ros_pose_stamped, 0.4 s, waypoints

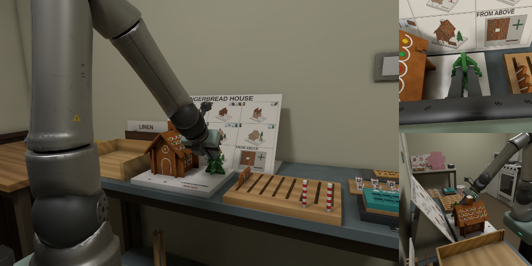R 501 -50 85, 74 1 -67, 1 -100 0, 6. Base. Camera -212 -390 299, 87 47 -18, 47 -88 -4
pose: {position: {x: 0.5007, y: -0.0499, z: 0.0852}, orientation: {x: -0.914, y: -0.006, z: -0.405, w: 0.002}}
gripper: {position: 0.0060}
base: {forward: 0.0000, left: 0.0000, turn_left: 0.000}

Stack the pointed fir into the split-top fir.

pose: {position: {x: 0.5005, y: -0.0500, z: 0.0817}, orientation: {x: -0.914, y: -0.006, z: -0.406, w: 0.001}}
gripper: {position: 0.0050}
base: {forward: 0.0000, left: -0.0002, turn_left: 0.000}
